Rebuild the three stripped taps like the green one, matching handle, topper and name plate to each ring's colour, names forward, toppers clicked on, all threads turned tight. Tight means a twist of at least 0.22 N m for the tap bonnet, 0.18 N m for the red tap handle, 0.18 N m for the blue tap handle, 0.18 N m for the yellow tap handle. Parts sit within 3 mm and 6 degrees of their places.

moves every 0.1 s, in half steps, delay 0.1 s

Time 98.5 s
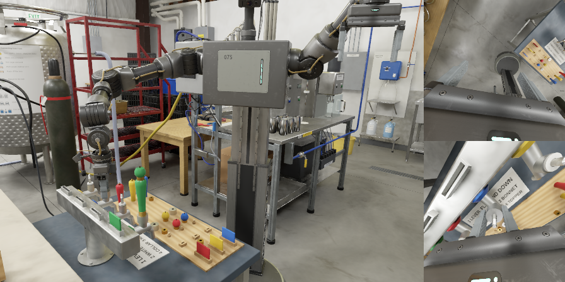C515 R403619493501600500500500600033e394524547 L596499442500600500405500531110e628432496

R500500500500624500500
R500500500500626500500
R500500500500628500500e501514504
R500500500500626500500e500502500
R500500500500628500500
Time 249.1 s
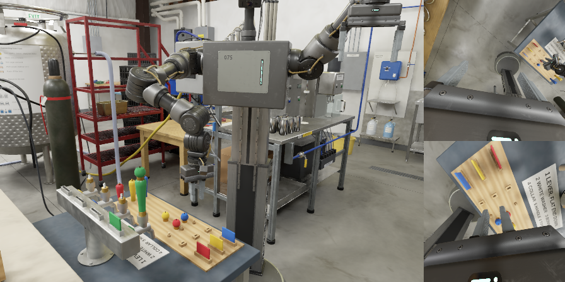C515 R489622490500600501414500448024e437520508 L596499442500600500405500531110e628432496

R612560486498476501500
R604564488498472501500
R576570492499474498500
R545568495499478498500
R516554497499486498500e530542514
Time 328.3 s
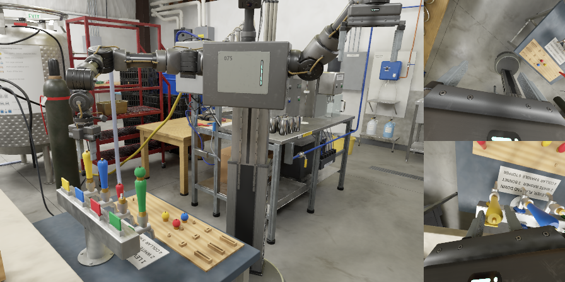C515 R381591514500600500599500489043e381498570 L596499442500600500405500531110e628432496

R500500500500376500500e502488496
R500500500500376500500
R502500499500374500500
R501500502500374500500e502484496
R500498500500374500500
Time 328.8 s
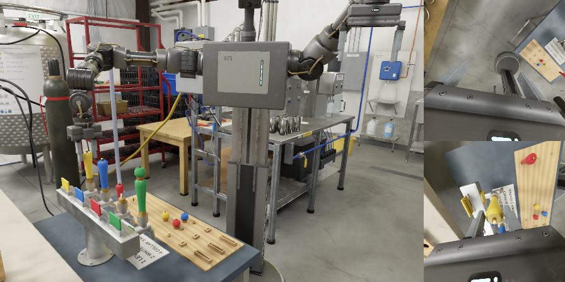C515 R381591514500600500563500578043e382496569 L596499442500600500405500531110e628432496

R500498500500374500500
R500500500500374500500
R500500500500374500500
R500500500500374500500e498506504
R500500500500374500500
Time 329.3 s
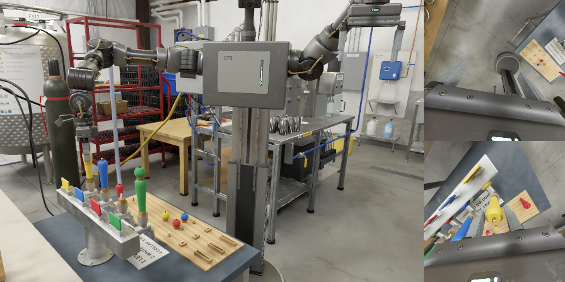C515 R381591514500600500448500585043e382494568 L596499442500600500405500531110e628432496

R500500503500374500500
R500498500500374500500e498500504
R500500500500374500500
R500500500500374500500
R500500500500376500500e498500504
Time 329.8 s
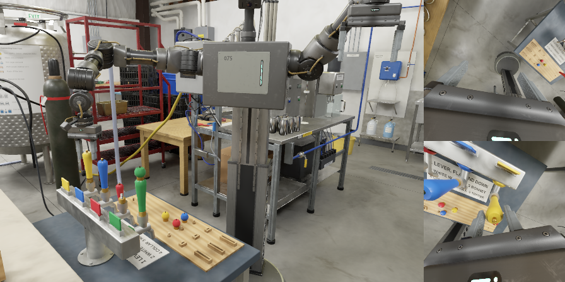C515 R381591514500600500400500501043e382494568 L596499442500600500405500531110e628432496

R500500500500402500460
R500500500500448500460
R500500500500484500460
hold
R501500502500500500490
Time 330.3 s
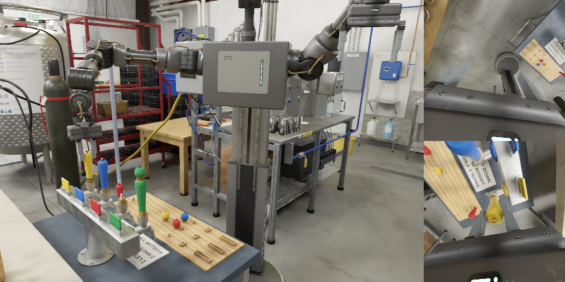C515 R381591514500600500421500438033e382494568 L596499442500600500405500531110e628432496

R501500502500502500490
R501500502500528500490
R500500500500574500500
R500500500499610498500
R500500500499626498500
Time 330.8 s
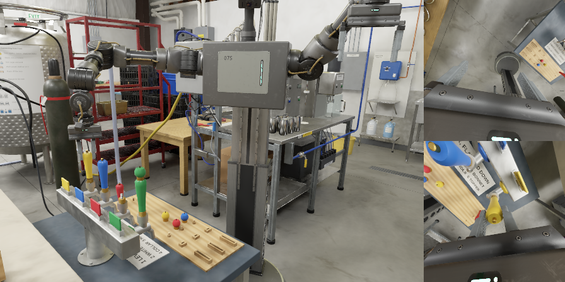C515 R381591514500600500402500478033e382496569 L596499442500600500405500531110e628432496

R501500502500626500500
R501500502500626500500e498508504
R500500500500626500500
R500500500500626500500
R500500500500628500500
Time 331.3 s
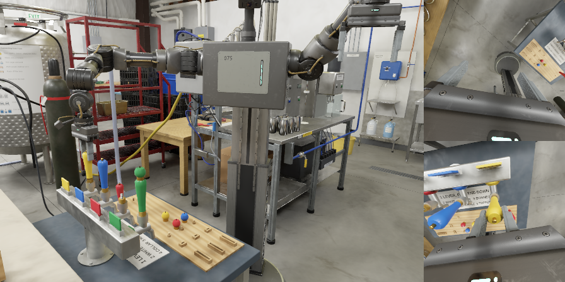C515 R381591514500600500430500571033e381498570 L596499442500600500405500531110e628432496

R500500500500626500500
R500500500500626500500e498506501
R500500500500626500500e500496500
R501500502500626500500
R500500500500626500500e498500501
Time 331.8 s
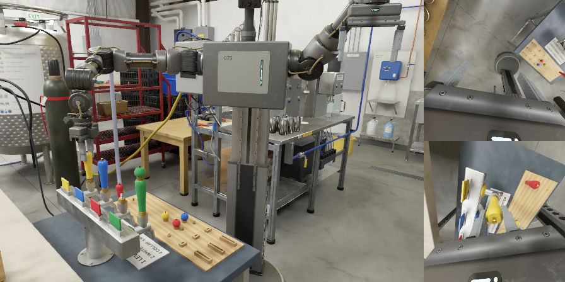C515 R381591514500600500533500594033e381500570 L596499442500600500405500531110e628432496

R500500500500626500500e500498500
R500500500500626500500e500496500
R501500502500626500500
R500500500500626500500e500506503
R500500500500624500500e500496500
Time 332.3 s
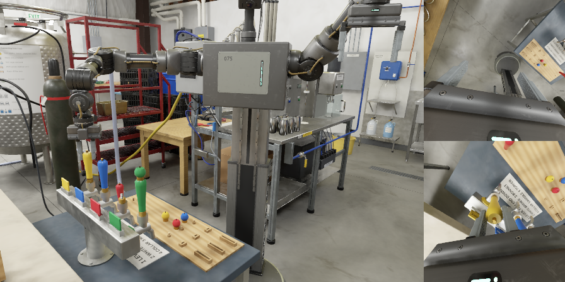C515 R381591514500600500599500511033e381501570 L596499442500600500405500531110e628433496

R500500500500626500500
R501500502500626500500e500502503
R500500500500626500500
R500500500500600500500
R500500500500552500500
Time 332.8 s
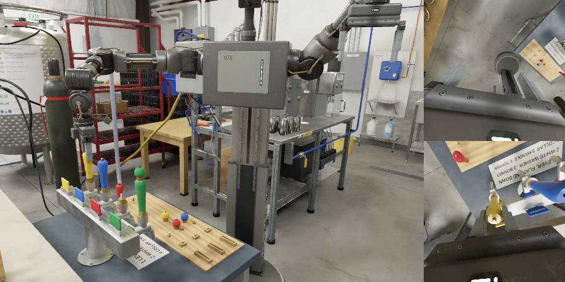C515 R381591514500600500554500416033e381501571 L596499442500600500405500531110e628432496

hold
hold
hold
R501500502500500500510
R501500502500500500509
hold
